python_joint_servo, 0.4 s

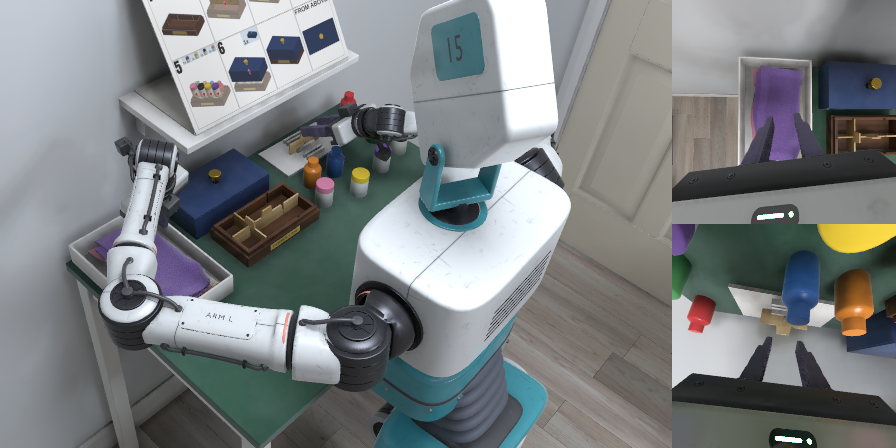R joints 38 62 -50 101 -156 43 55, 640 -370 92, 84 -3 -53, 3 100 0, 44. L joints 87 34 -83 85 78 -79 -122, 602 150 141, 30 -12 -95, 10 -98 15, 37. Torso joints 328. Base. Camera -263 754 1194, 41 -58 -70, -76 -64 8
right.servo_j([0.666, 1.077, -0.869, 1.771, -2.731, 0.753, 0.952])
right.gripper.move(0.044)
left.servo_j([1.515, 0.592, -1.443, 1.476, 1.353, -1.374, -2.130])
left.gripper.move(0.037)
torso.move(0.328)
base.move(0.000, 0.000, 0.000)

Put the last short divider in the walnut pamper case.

right.servo_j([0.692, 0.953, -0.879, 1.594, -2.777, 0.723, 0.919])
right.gripper.move(0.039)
